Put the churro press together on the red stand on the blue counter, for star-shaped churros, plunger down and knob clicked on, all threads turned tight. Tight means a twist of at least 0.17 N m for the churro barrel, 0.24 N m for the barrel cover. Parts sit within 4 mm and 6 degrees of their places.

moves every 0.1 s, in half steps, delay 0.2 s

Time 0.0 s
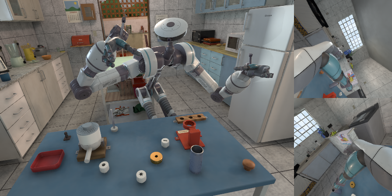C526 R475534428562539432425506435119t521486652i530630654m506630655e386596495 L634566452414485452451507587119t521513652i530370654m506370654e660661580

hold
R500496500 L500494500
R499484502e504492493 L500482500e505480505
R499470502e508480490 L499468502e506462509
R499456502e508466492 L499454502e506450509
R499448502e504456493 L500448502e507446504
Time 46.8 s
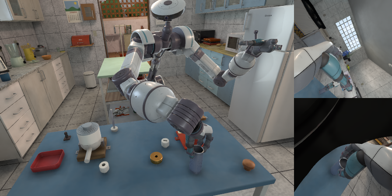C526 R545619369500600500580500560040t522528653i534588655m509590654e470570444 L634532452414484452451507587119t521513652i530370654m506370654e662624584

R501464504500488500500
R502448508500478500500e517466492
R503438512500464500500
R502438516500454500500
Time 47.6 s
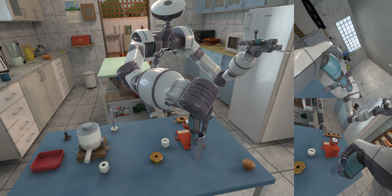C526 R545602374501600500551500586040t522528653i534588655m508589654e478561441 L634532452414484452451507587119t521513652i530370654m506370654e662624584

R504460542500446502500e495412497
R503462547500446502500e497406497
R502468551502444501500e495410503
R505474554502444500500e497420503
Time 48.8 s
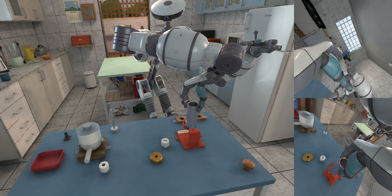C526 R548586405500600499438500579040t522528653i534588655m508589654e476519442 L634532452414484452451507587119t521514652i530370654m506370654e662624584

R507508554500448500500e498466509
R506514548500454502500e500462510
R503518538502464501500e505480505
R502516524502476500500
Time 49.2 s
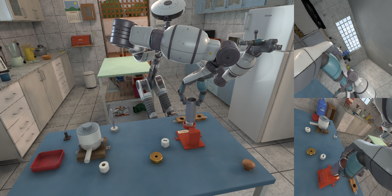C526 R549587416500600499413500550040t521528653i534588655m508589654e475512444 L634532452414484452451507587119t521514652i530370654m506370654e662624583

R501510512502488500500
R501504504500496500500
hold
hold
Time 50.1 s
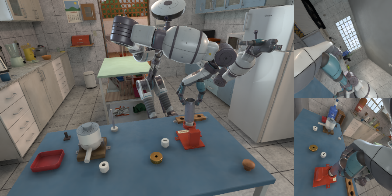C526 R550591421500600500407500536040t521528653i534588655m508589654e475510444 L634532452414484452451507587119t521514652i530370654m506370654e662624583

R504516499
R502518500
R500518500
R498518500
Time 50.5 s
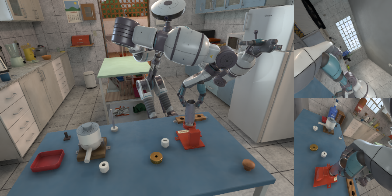C526 R551593421499600499407499536040t521528653i534588655m508589654e476511444 L634532452414484452451507587119t521514652i530370654m506370654e662624583

R500514500
R500512500
R500506500
hold
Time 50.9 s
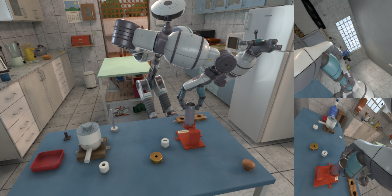C526 R551597421499600499407499536040t521528653i534588655m508589654e477514443 L634532452414484452451507587119t521514652i530370654m506370654e662624583

hold
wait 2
R500500500500526500500t502530492i498484496m500485495e502500500
R498500500500554500500t503536489i498481495m500482494
R498502499500582500500t503537488e487510499
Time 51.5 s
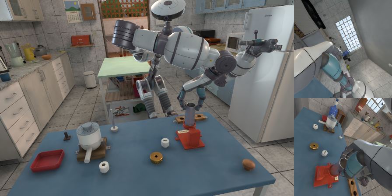C526 R551597421499600499407499537040t521528653i534588655m508589654e477514443 L634532452414484452451507587119t521514652i530370654m506370654e662624583

R498502499500600500500t503538487i498479494m500480493
R498500500500608500500e457516500
R498500500502610500500e434516506
R498502500501610498500e420508511
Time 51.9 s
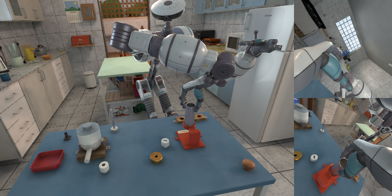C526 R550598421498600499446500584039t521528653i534587655m509589654e474516443 L634532452414484452451507587119t521514652i530370654m506370654e662624583

R498502500501610498500
R498500500500610498500t505538487e390530521
R498500500501610498500
R499502502500610498500e384512539
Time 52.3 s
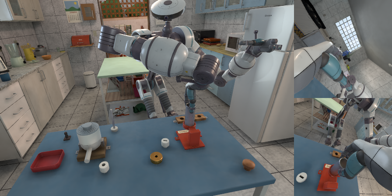C526 R550598421498600501521500598039t520528653i535586654m510589654e459518445 L634532452414484452451507587119t521514652i530370654m506370654e662623584

R499502502500610498500e388490548
R499500502499602496500
R499500502499596496500e417480547
R500502502499584496500t506539487
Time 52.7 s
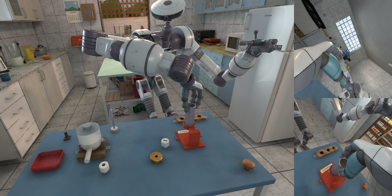C526 R550598421499600502584500554039t520528653i535586654m510589654e437521452 L634532452414484452451507587119t521514652i530370654m506370654e662624584

R500500502500572498500
R500500502498564499500e476460527
R500502502498560499500
R500500502498556499500e492460518
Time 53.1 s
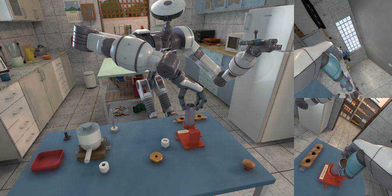C526 R550598422501600502600499505039t521529653i535587654m510589654e424516460 L633532452414484452451507587119t521514652i530370654m506370654e662624583

R500502502498552500500e492484510
R500502502498550500500e491506504
R500502502500550500500e491526498
R500502502500556500500e492540494
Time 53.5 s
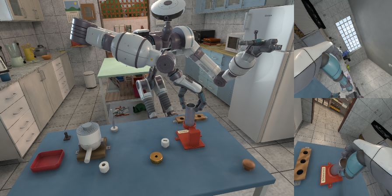C526 R550598422501600501592499461039t521528653i535587654m510589654e422509463 L634532452414484452451507587119t521514652i530370654m506370654e662624584

R500502502498562500500e499548488
R502502501498566500500e510550481
R502502501498574500500e526554471
R502502501499584502500
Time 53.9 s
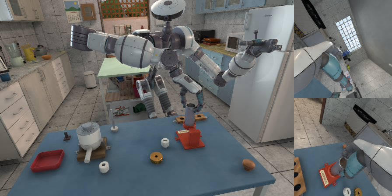C526 R550598422502600501572499431039t521529653i535587654m510589654e420515462 L634532452414484452451507587119t521514652i530370654m506370654e662624584

R502502501499594502500t507539487i496480494
R502502501499602502500
R504502499499608504500e621478450
R504502499499610504500e633468455
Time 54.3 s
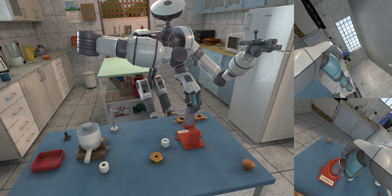C526 R551598422503600500513499401039t522528653i534587654m510589654e429521455 L633532452414484452451507587119t521514652i530370654m506370654e662624584

R502500500499610504500
R502500500499610504500e617482471
R501502498501610504500e616458484
R501500498501608504500t503539487m499482494e614436497
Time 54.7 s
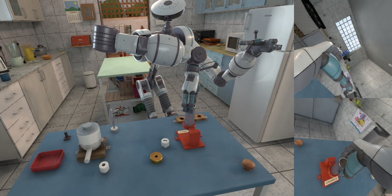C526 R551598421503600499447500415039t524528653i534587654m509588654e452517447 L634532452414484452451507587119t521514652i530370654m506370654e662624583

R501500498501600504500e593446502
R501500498501572504500e567462504
R502500500501546504500e569422522
R502500500500532502500e592372547
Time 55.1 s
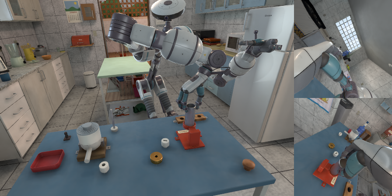C526 R551598421500600498402500482039t524528653i534587654m509588654e473508445 L634532452414484452451507587119t521514652i530370654m506370654e662624584

R500498498500530502500e596372557
R500498498500520502500e563426538
hold
R500498498500500500500
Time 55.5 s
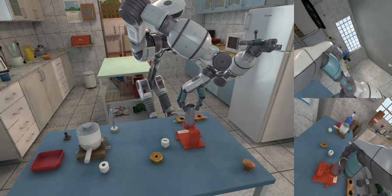C526 R551598421499600499400499506039t523528653i534587654m509588654e488488452 L634532452414484452451507587119t521514652i530370654m506370654e662624583

R500498498t502539487
Rt502530491i498485496m500486495
Rt500510498i499495499m500495499
R500496498t501500500i500501500m500500501
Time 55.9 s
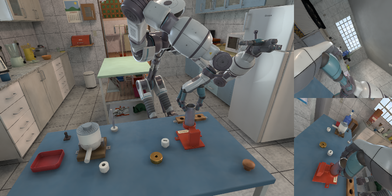C526 R551598421499600499400500508039t523528653i533587654m509588654e491484454 L633532452414484452451507587119t521514652i530370654m506370654e662624584

Rt500499500m500501500
Rt501500500i500501500
R500496500t501500500i500501500m500501499
R500496500t501498500i500503500m500503500
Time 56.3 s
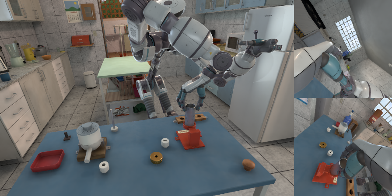C526 R551598421499600499400499507043t522525653i533589655m509590655e491484454 L634532452414484452451507587119t521514652i530370654m506370654e662624584

R500496500t500493500i500506500m500507500
R500496500500496500500t499493500i500507500m500507500
R500498502500472500500t499496500i500504500m500504500e472518488
R500500502500446500500t499500500m500500499e436546475
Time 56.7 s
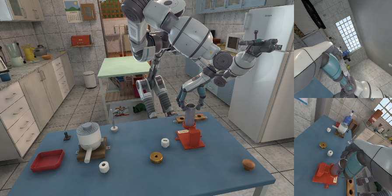C526 R551597421499600499400499507052t523522654i534593655m509595655e491484454 L634532452414484452451507587119t521514652i530370654m506370654e662624584

R499504502502418500500m500499500e407576465
R498504500500400500500t499501500m500499500e395566476
R498500500500390498500e388558488
R501498504500388498500e378558497
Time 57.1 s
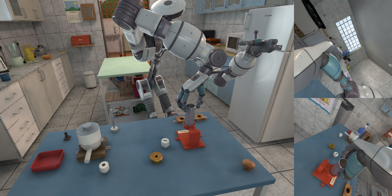C526 R551597421499600499404499473056t522520654i534596655m509596654e480492450 L634532452414484452451507587119t521514652i530370654m506370654e662624584

R501500504500388498500
R499502502499388496500
R499500502499388496500e366530535
R497500503499390496500
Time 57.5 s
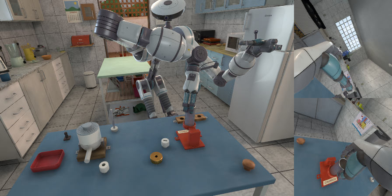C526 R551597421499600499452499413055t522520654i534596655m509596654e457503449 L634532452414484452451507587119t521514652i530370654m506370654e662623584

R499500502501396496500e383536543
R498500500501402496500
R500498500501414496500e424528535
R498502500501426498500
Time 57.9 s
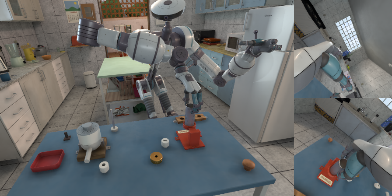C526 R551597422500600499526499404055t522520654i534596655m509596654e432510457 L633532452414484452451507587119t521514652i530370654m506370654e662623584

R498500500501434498500e464508521
R500500498501438498500e470520513
R500500498501440498500e476544504
R500500498501440498500e479556499
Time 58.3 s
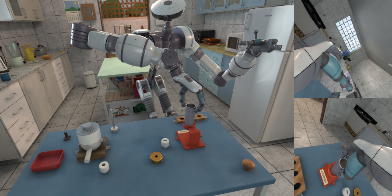C526 R550597422500600500577500436055t522520654i534596655m509596654e421513462 L634532452414484452451507587119t521514652i530370654m506370654e662624584

R500500498501440498500e486560495
R500500498501438498500e501568487
R501498498501434498500e508564484
R500502498503432497500
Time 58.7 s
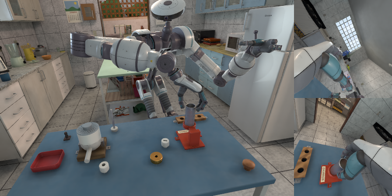C526 R550597422501600500597499474055t522520654i534596655m509596654e418523462 L633532452414484452451507587119t521514652i530370654m506370654e662624584

R500502500504430499500
R502498500502432500500
R502500500502438500500
R502500500502462500500
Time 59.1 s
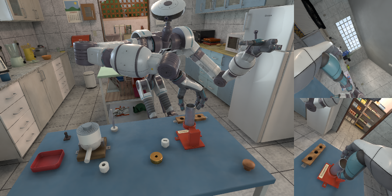C526 R550597422501600501597499523055t522520654i534596655m509596654e422533458 L634532452414484452451507587119t521514652i530370654m506370654e663624583

hold
R500500500500498502500
hold
Rt500502500i500498500m500498500
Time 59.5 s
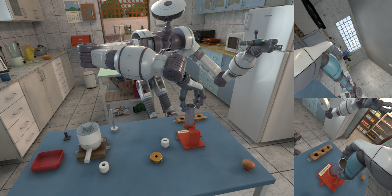C526 R550597421501600502590498544055t522520654i534596655m509596654e428535454 L634532451414484452451507587119t521514652i530370654m506370654e663624583

Rt500505500i500495500m500495500
Rt500505500
Rt500505500i500495500m500495500
Rt500504500i500495500m500495500
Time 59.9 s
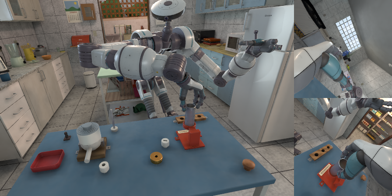C526 R550597421501600502590499544050t522523654i534593655m509593654e428535454 L634532452414484452451507587119t521514652i530370654m506370654e663624583

Rt500504500i500495500m500495500
Rt500499500i500495500m501500500
Rt500509498i500497499m500496499
Rt502524494i499490497m499490496
Rt503537489i498484496m499483494
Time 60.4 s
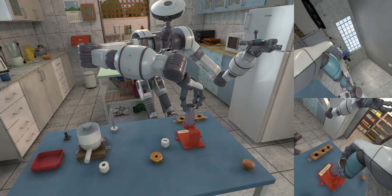C526 R550597421501600502590499544043t522525654i534587655m509589655e428535454 L634532452414484452451507587119t521514652i530370654m506370654e663624583

R500500500500506500500t504538488i498482496m499482494
R500500502500528500500t504538488i498481495m499481494
R500500502500550500500e461486524
R500500502500564500500
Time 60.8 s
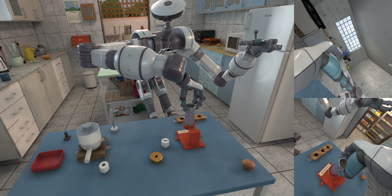C526 R550597421501600502591499541039t522528653i534587654m509588654e428535454 L634532452414484452451507587119t521514652i530370654m506370654e663624583

R500502502498570500500
R500502502498570500500
R500502502500568498500
R500502502500566498500e483484514
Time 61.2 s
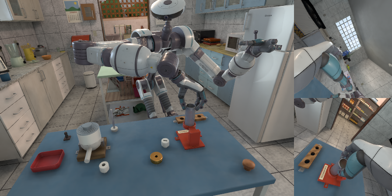C526 R550597422501600501600499496038t522528653i534586654m508587654e420532459 L633532452414484452451507587119t521514652i530370654m506370654e662623584

R500502502500564500500
R500504502499566502500
R500504502499568502500
R502504501498572500500
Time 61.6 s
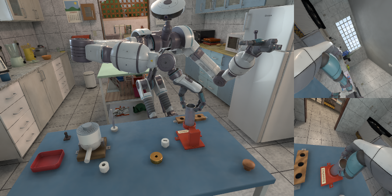C526 R550597422502600501587499451038t522528653i534586654m508587654e416530462 L633532452414484452451507587119t521514652i530370654m506370654e662623584

R502504501500576500500
R502504501500584502500
R502506501500590502500e574486459
R502506501499598504500
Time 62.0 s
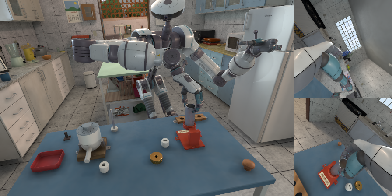C526 R551597422503600500551499414038t521528653i534586654m508587654e420529460 L633532452414484452451507587119t521514652i530370654m506370654e662623584

R502506500499598504500e607478451
R502506500499584504500
R498506499499560504500t514538488m499479493
R494504499501534504500t520537488i496486496m498477492
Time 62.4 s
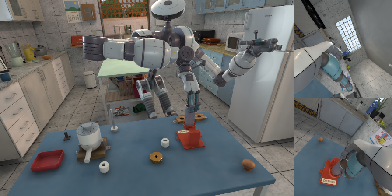C526 R552598421503600498488499401037t511529652i535584654m509590655e436527451 L634532452414484452451507587119t521514652i530370654m506370654e662624584

Rt524537489
Rt525537489
Rt526538488
R490504502502504501500t514522496i497493498m499486496
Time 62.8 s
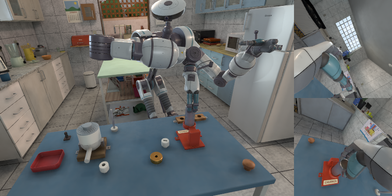C526 R552598421502600497470498405036t508530651i535582654m510591655e445526447 L634532452414484452451507587119t521514652i530370654m506370654e663624583

R490502502502502501500t499502500i500499500m500498500
R490502500502500501500t497500499i500501500m501500500
R490502500502498501500t497500499m500501500
R492500502500496502500t498500499i499501500
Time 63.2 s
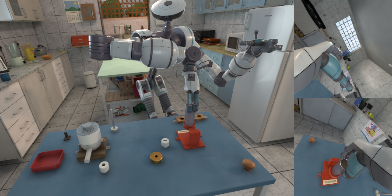C526 R552598421502600498472498404039t510528652i536583654m510592655e445526448 L634532452414484452451507587119t521514652i530370654m506370654e663624583

R492500502500494502500i499501500m499501500
R494498501500492502500t499497500i499503500m500504500
R494498501502490501500t506492501i499509500m500507500
R496494501500484500500t511489502i499514500m500509500
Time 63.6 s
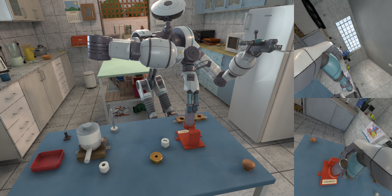C526 R551598421501600498477498403042t508527651i536586654m510593655e443526448 L634532452414484452451507587119t521514652i530370654m506370654e663624583

R498486500500470500500t511492501i498513500m499506499e463494515
R500476500500448500500t507497500i498506500m499502499e445492526
R500466500502426500500t504500500i499500500m499499499e421498538
R498466500501420498500m500498500e420504542
